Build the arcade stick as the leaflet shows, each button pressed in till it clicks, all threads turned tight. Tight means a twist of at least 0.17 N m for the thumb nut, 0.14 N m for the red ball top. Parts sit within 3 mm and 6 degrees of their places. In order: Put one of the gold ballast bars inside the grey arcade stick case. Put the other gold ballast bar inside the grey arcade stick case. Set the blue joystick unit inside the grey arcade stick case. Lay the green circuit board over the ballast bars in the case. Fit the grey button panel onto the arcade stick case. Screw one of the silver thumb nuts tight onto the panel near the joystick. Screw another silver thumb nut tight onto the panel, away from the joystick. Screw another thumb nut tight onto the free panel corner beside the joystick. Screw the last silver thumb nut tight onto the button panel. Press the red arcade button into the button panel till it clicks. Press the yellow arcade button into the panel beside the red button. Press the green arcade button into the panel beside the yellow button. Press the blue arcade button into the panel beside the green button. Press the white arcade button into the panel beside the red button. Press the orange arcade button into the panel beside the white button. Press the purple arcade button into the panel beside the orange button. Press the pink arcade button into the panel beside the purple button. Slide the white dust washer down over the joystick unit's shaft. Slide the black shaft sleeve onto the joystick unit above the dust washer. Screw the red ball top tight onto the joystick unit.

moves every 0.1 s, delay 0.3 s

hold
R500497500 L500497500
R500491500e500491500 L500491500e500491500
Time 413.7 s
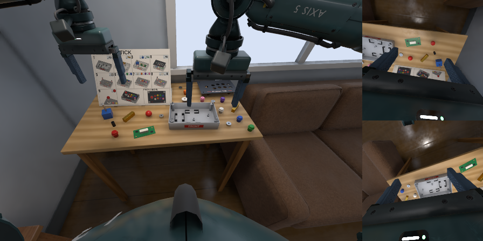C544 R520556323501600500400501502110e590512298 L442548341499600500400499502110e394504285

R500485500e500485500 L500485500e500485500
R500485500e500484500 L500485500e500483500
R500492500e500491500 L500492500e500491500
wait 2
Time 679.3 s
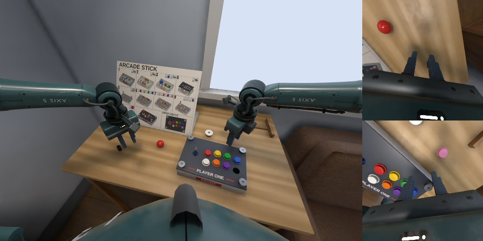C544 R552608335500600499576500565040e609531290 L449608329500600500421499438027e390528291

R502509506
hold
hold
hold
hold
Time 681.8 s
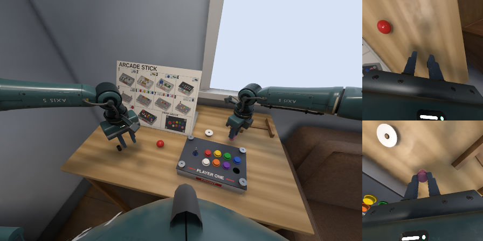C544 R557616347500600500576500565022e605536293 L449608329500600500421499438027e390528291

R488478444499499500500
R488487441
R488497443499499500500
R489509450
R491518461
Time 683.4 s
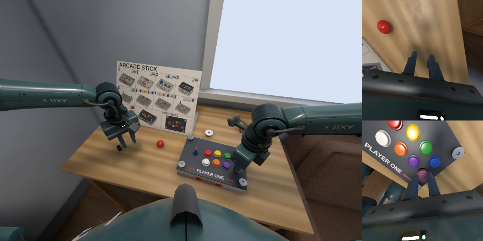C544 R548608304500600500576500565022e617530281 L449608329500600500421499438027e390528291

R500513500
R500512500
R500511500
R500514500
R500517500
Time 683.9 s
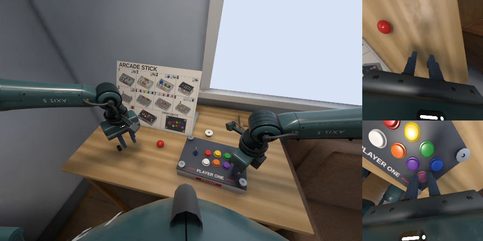C544 R548613304500600500576500565022e616532282 L449608329500600500421499438027e390528291

hold
hold
R500510499
R500506499
R500502499
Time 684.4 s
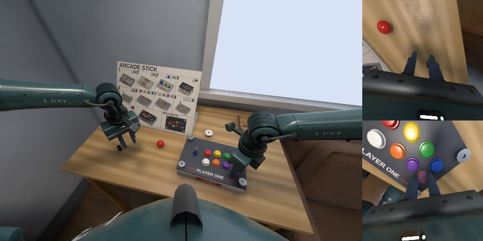C543 R548613305500600501576500566022e616533283 L449608329500600500421500438027e390528292

R500499499
hold
hold
hold
hold
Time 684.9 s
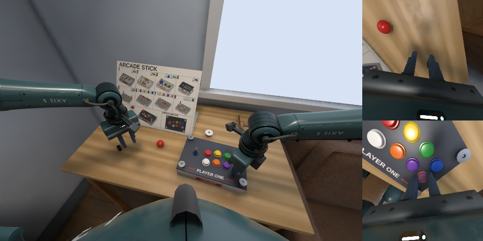C544 R548613304500600500576500565022e616533282 L449608329500600500421499438027e390528291

R500499499499500500510
R500499499499500500505
hold
hold
hold
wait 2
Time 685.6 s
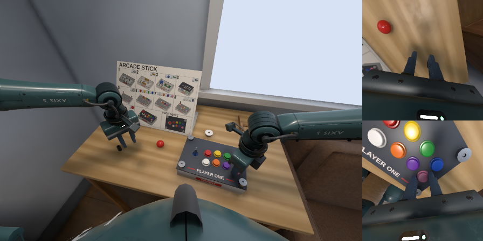C544 R548613304500600499576500566027e616533283 L449608329500600500421499438027e390528291

hold
R500492500
R500484502500501500500
R497483510500503500500
R493487522500505500500
R488493538500508500500e480494520
R484496552500509500529e473495526
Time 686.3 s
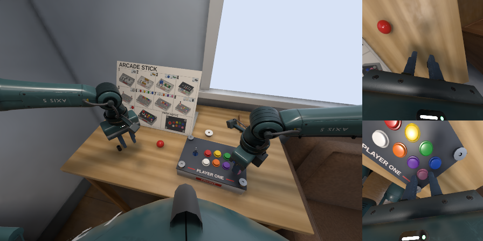C544 R548609305500600499576501565027e617532282 L449608329500600500421499438027e390528291

R483500560500510500500e469500528
R483505562500511500500e464505529
R483510562501511500500
R484514559501510500500
R486517552501509500500
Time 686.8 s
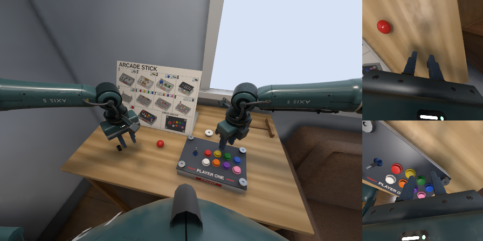C544 R541606328500600499585501552042e606529292 L449608329500600500421499438027e390528291

R488519543501508500500
R492517528501506500500
R496515515501504500500
R499509506
hold
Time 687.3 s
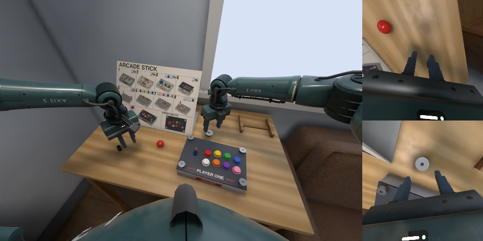C544 R534613353500600499592500539056e587536304 L449608329500600500421499438027e390528291

hold
hold
hold
R501508501
R501516501
R500520500
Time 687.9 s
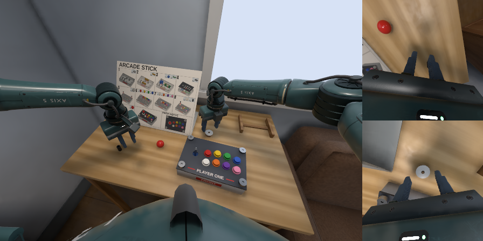C544 R532617357500600500594500535056e583539305 L449608329500600500421499438027e390528291

R500515500500500500475
R500510500
R500504500
hold
hold
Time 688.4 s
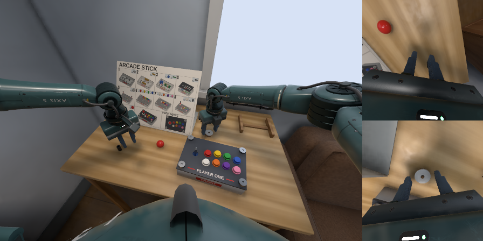C544 R533624357500600500594500535050e582543306 L449608329500600500421499438027e390528291

hold
R500501500500500500495
hold
hold
R500502499
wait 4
R500492500
R500482499
R499470497500499500500
R498466492500497500500
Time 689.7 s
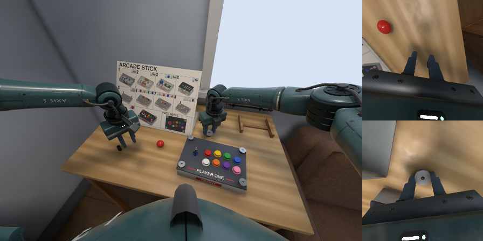C544 R533625357500600500594500535035e582544306 L449608329500600500421499438027e390528291

R494464481500493500500
R490465470500490500500
R484471460499485500500
R478478455499481499500e505481496
R472487454499482500500
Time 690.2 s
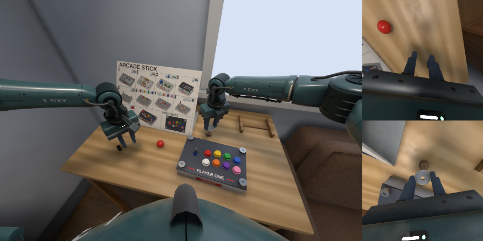C544 R532613355500600500592500538035e586536304 L449608329500600500421499438027e390528291

R469493455499486500500
R472500461
R477504469
R485508480
R492510489
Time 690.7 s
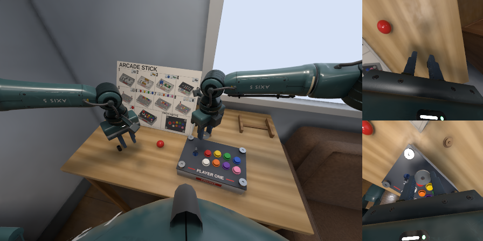C544 R520600331500600500577500564035e588528303 L449608329500600500421499438027e390528291

R498508496500499500500
hold
hold
hold
hold
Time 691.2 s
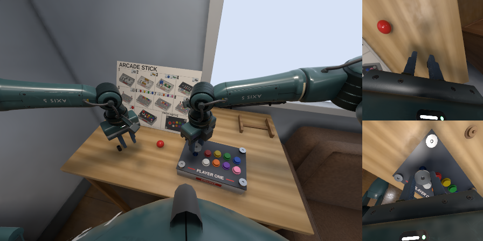C544 R513604321501600499576500565035e584529304 L449608329500600500421499438027e390528291

hold
R500499501
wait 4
R500501499
R500502499
R500504499
R500506500
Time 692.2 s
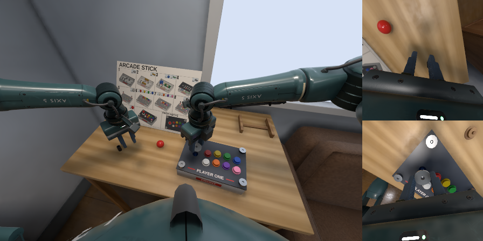C544 R513604321501600500576500565035e584529304 L449608329500600500421499438027e390528291

R500507500
R500505500
R500503501
R500502501
R499501500
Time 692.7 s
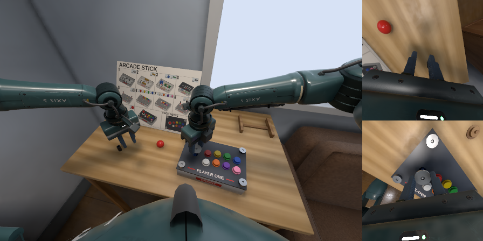C544 R513606321501600499576500565035e584530305 L449608329500600500421499438027e390528291

hold
R499501499
hold
R500500499
R501500499
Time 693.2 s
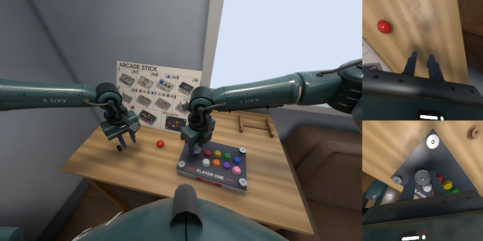C544 R513607321500600499576500565035e584530305 L449608329500600500421499438027e390528291

hold
R502500501
R501500502
hold
R499500501
R499501500
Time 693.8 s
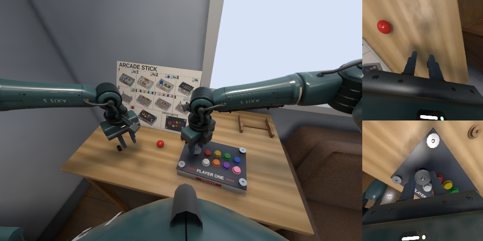C544 R513607321500600500576500566035e584531305 L449608329500600500421499438027e390528291

hold
R500502499
R500504499
R500506500
R500506500
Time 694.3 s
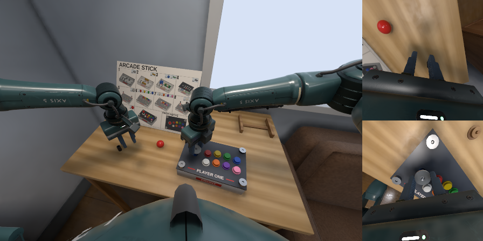C544 R513607321501600499576500565035e584531305 L449608329500600500421499438027e390528291

R500506500
R500506500
R500506500
R500506500
R500506500
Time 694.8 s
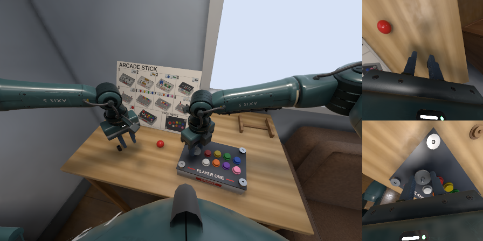C544 R513610321500600499576500565035e584532305 L449608329500600500421499438027e390528291

R500506500
R500506500
R500506500
R500505500
hold
